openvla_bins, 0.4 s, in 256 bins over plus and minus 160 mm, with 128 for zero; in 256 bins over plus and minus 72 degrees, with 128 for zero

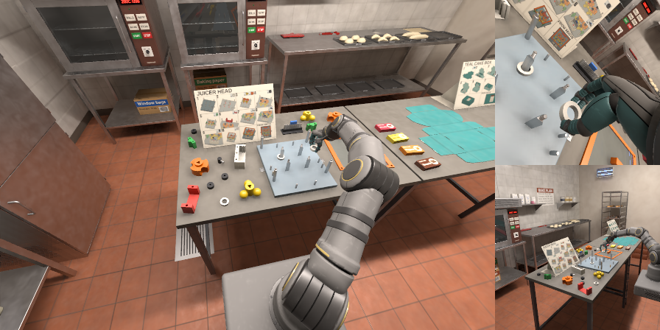R 306 -83 873, 0 69 73, -20 -71 67, 31, tips 13 16 104, 18 58 105, 3 59 105. Base. Head -12 47. Camera 713, 0 -68 -73

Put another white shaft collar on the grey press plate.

128 128 128 128 128 128 50 128 128 128 128 128 128 128 128 128 112 146 128 128 128
